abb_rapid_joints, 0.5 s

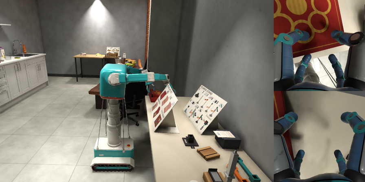R joints 98 12 -91 48 -91 58 -81, 638 29 67, 40 15 -90, 73 -65 22, 99, tips 0 -56 123, 56 0 123, 0 56 123, -56 0 123. L joints 71 33 -59 119 -122 83 46, 418 0 101, 35 -37 -86, 56 -65 51, 57, tips 0 37 123, 33 0 123, 0 -33 123, -36 0 123. Torso joints 386. Base. Camera 180 -1750 700, 4 95 -32, 100 -3 3
T_ROB_R: MoveAbsJ [97.6,12.3,-91.4,48.1,-90.9,57.5,-81.4], vmax, fine, tool0;
T_ROB_R: g_MoveTo 99.3;
T_ROB_R: Set_thumb [0.0,-56.5,123.3];
T_ROB_R: Set_index [56.2,0.0,123.3];
T_ROB_R: Set_middle [0.0,56.3,123.1];
T_ROB_R: Set_ring [-56.4,0.0,123.2];
T_ROB_L: MoveAbsJ [71.5,32.9,-59.1,119.3,-122.4,83.5,45.5], vmax, fine, tool0;
T_ROB_L: g_MoveTo 56.5;
T_ROB_L: Set_thumb [0.0,37.0,123.0];
T_ROB_L: Set_index [33.1,0.0,122.6];
T_ROB_L: Set_middle [0.0,-32.9,122.5];
T_ROB_L: Set_ring [-36.5,0.0,122.8];
Set_torso [386.4];
Set_base [0.0,0.0,0.0];

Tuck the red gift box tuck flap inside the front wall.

T_ROB_R: MoveAbsJ [97.6,12.2,-91.5,48.1,-91.0,57.5,-81.3], vmax, fine, tool0;
T_ROB_R: g_MoveTo 102.0;
T_ROB_R: Set_thumb [0.0,-58.8,122.7];
T_ROB_R: Set_index [56.5,0.0,123.3];
T_ROB_R: Set_middle [0.0,56.6,123.0];
T_ROB_R: Set_ring [-56.8,0.0,123.1];
T_ROB_L: MoveAbsJ [71.5,32.1,-56.2,112.4,-111.6,83.1,41.4], vmax, fine, tool0;
T_ROB_L: g_MoveTo 60.1;
T_ROB_L: Set_thumb [0.0,36.7,123.1];
T_ROB_L: Set_index [36.0,0.0,122.7];
T_ROB_L: Set_middle [0.0,-36.3,122.7];
T_ROB_L: Set_ring [-37.3,0.0,122.9];
Set_base [-0.1,0.0,0.0];
